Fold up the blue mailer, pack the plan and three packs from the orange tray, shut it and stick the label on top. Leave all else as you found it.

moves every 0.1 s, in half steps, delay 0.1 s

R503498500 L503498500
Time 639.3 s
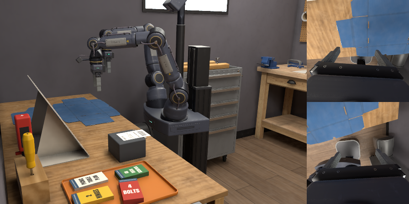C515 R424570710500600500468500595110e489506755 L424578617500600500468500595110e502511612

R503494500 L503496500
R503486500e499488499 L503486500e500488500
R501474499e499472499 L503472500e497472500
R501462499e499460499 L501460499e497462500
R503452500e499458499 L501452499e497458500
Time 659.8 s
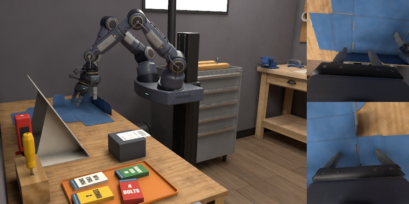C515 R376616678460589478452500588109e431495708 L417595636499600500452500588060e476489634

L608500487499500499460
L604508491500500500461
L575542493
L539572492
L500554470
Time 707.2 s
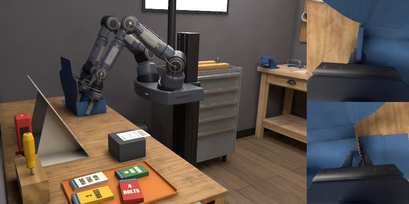C515 R376613678460589478452500588030e432492710 L407616625465591479449500586009e465496655

R502402511500500500470
R495436545506500492500
R488472579511500482500
R479498595512498478500
R477516590512498478500
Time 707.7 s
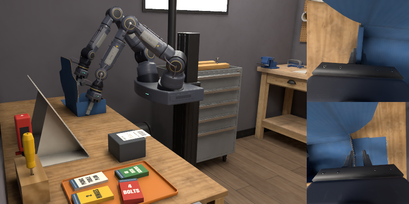C515 R376593687466592482452499588019e435480732 L407616625465591479449500586009e465496655

R470534582514498479500
R464550576515498478500
R460556572512498478500
R462554568511500479500
R463554566512500481500
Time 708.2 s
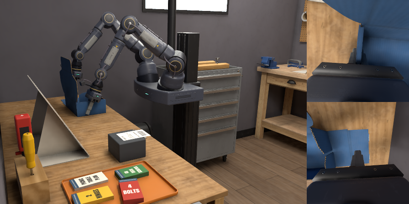C515 R366603709486599493450499586000e422490744 L406616626465591479450500586009e465496655

R468548560512498483500
R479532539509498489500
R491514517
R498502504501500499500
hold
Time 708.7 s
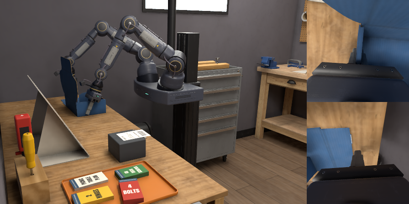C515 R359613722499600501449498586000e413502746 L406616626465591479450500586009e465496655

hold
hold
hold
R504516499500502500500
R507528499
R507526499500502500500
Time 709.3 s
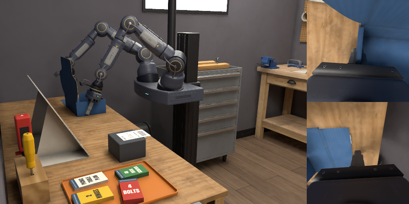C515 R359616722499600501449498586000e412503746 L406616626465591479450500586009e465496655

R504514496
R507506490
R509502486
R511502485
R509502486
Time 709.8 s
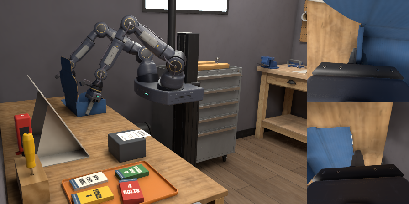C515 R361618721499600502450498587000e411504744 L406616626465591479450500586009e465496655

R508496488
R506488489
R508476488497500500500
R509468486494500497500
R511464482489500494500
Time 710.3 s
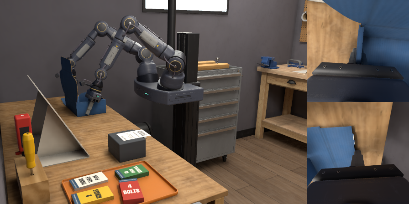C515 R361615720499600502450498587000e412503744 L406616626465591479450500586009e465496655

R512464481483500491500
R517460474474500486500
R520460468465500480500
R526462457456500476500
R530466447450500473500
